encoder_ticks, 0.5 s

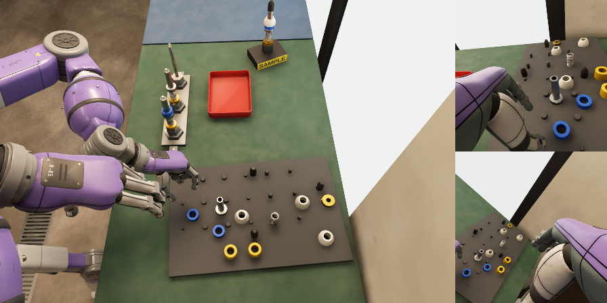R joints 135 30 -65 118 -96 111 -97, 418 -46 381, 0 0 -100, 100 0 0, 96, tips 15 -12 123, 21 106 124, 4 106 125, -13 107 122. L joints 91 49 -82 128 31 -80 107, 484 93 81, 11 -32 -94, -94 -34 0, 25, tips 15 -19 125, 15 -75 125, 6 -43 74, -10 -40 66. Torso joints 437. Base. Camera 559 -249 806, 6 51 -86, 98 -18 -4
3587,2390,1310,3387,954,3311,947,96,15,-12,123,21,106,124,4,106,125,-13,107,122,3083,2607,1117,3508,2403,1137,3269,25,15,-19,125,15,-75,125,6,-43,74,-10,-40,66,437,0,0,2048

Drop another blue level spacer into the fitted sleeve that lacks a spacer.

3587,2390,1311,3387,954,3312,947,96,15,-12,123,21,106,124,4,106,125,-13,107,122,3071,2577,1106,3479,2389,1172,3235,25,15,-19,124,15,-75,126,6,-43,74,-10,-40,66,437,0,0,2048
